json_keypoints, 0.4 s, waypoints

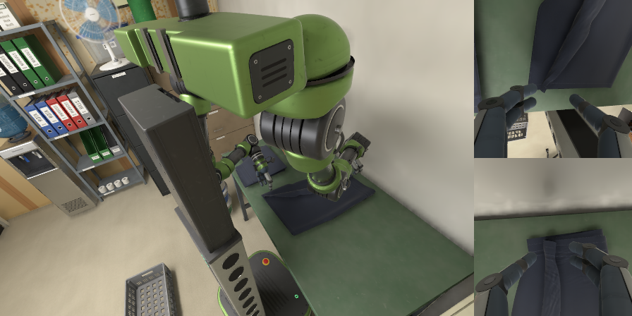R 658 -50 95, 25 -13 -96, -24 -97 6, 50, tips 0 -34 145, 12 33 146, -12 33 146. L 274 171 96, -8 -31 -95, -14 -94 32, 50, tips 0 34 146, 12 -33 147, -12 -33 146. Base. Camera -188 -452 935, 36 69 -63, 79 -58 -18
{"right": {"points": [627.6, -35.1, 210.3, 666.3, -16.2, 92.9, 649.8, -84.2, 97.5], "thumb": [0.0, -34.3, 145.3], "index": [11.5, 32.9, 146.5], "middle": [-11.5, 32.9, 146.4]}, "left": {"points": [284.1, 208.6, 209.1, 269.3, 138.3, 106.8, 279.4, 203.8, 84.3], "thumb": [0.0, 34.3, 145.6], "index": [11.5, -32.7, 146.7], "middle": [-11.5, -32.8, 146.4]}, "base": [0.0, 0.0, 0.000]}

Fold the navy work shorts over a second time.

{"right": {"points": [556.6, -59.6, 185.3, 576.5, 12.1, 79.8, 562.3, -79.4, 57.9], "thumb": [0.0, -46.5, 145.3], "index": [11.5, 45.7, 146.5], "middle": [-11.5, 45.7, 146.5]}, "left": {"points": [284.0, 208.0, 209.5, 269.2, 137.5, 107.3, 279.3, 203.2, 84.6], "thumb": [0.0, 34.1, 145.6], "index": [11.5, -33.4, 146.9], "middle": [-11.5, -32.9, 146.5]}, "base": [-0.1, 0.0, 0.000]}
